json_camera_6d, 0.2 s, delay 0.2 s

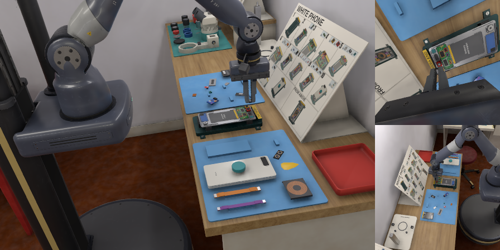R 192 -83 1072, 12 83 54, -99 10 7, 8. Base. Camera 593, -12 -84 -53
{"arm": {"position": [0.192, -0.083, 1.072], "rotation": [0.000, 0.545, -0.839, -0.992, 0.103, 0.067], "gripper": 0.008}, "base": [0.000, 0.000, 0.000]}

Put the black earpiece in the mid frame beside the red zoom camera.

{"arm": {"position": [0.190, -0.055, 1.058], "rotation": [0.105, 0.526, -0.844, -0.987, 0.162, -0.022], "gripper": 0.006}, "base": [0.000, 0.000, 0.000]}
